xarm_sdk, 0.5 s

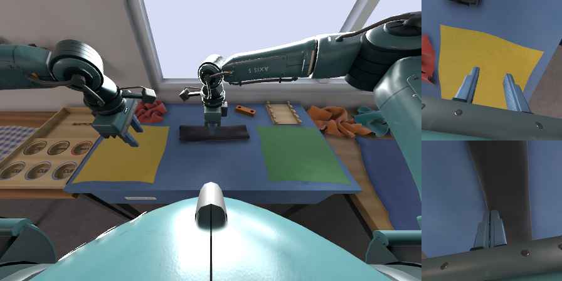R 466 -4 853, 1 0 -100, 100 0 1, 0. L 387 219 909, 17 1 -99, -99 1 -17, 40. Base. Head 0 49. Camera 107 0 1209, 66 0 -75, 0 -100 0
right.set_servo_cartesian([466.4, -4.2, 852.6, 179.3, -0.2, 90.2])
right.set_gripper_position(4)
left.set_servo_cartesian([387.2, 218.9, 909.3, -170.3, 0.4, -90.3])
left.set_gripper_position(308)
base.move(0.0, 0.0, 0.0)
head.move(0.1, 48.8)

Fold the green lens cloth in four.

right.set_servo_cartesian([465.0, -80.1, 884.8, 179.2, -0.3, 90.2])
right.set_gripper_position(300)
left.set_servo_cartesian([387.1, 218.6, 909.2, -170.3, 0.4, -90.3])
base.move(-0.2, 0.0, 0.0)
